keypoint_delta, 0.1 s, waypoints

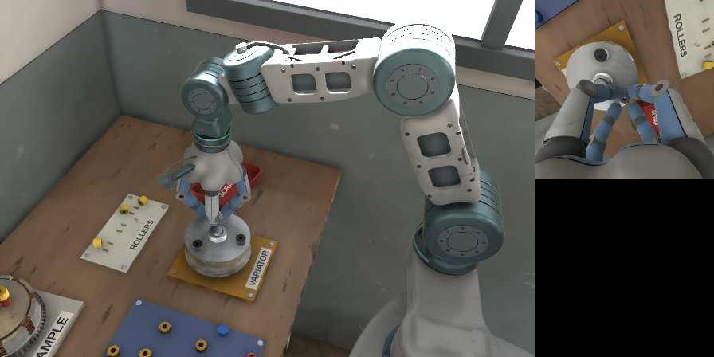R -63 671 618, 0 100 0, -3 0 100, 23, tips 0 -21 157, 21 0 158, 0 21 158, -21 0 157. Camera 764, 4 69 72, 100 -5 0

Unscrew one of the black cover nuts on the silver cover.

R499502501470499506532499494t500500500i500500500m500499499r500500500
